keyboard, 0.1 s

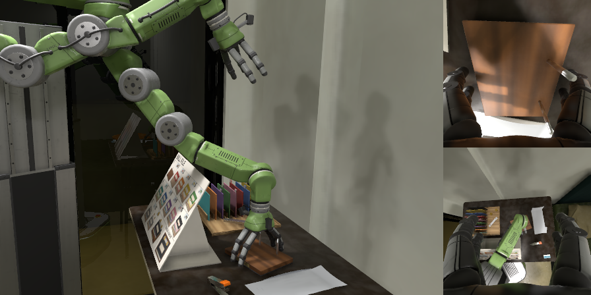R 73 1 1081, 51 83 21, 31 5 -95, 126, tips 18 -74 147, 18 74 147, -18 74 147, -18 -74 147. L 127 563 1099, 0 100 0, 79 -1 61, 126, tips 18 86 139, 18 -86 139, -18 -86 139, -18 85 140. Base. Camera 578, 0 20 98, 100 -2 0

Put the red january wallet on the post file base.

-
